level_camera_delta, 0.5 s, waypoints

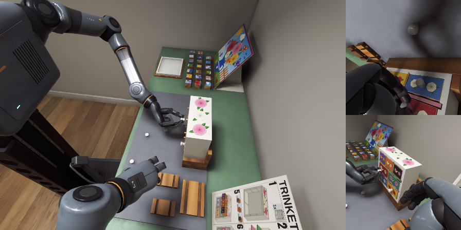R -85 479 183, -18 91 38, 90 -1 44, 74, tips 17 1 124, 28 92 125, 6 92 125, -13 40 66. L 43 578 454, 99 -1 -11, 8 -64 76, 7, tips 17 -35 123, 25 -59 125, 6 -58 124, -14 -43 56. Base. Camera 719, 1 77 64, 100 -2 0

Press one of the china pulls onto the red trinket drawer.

R500500500t500501500i500501500m500500500r500500500 L506498502501508507493t504468485i498519492m500516492r500500500 B500500500
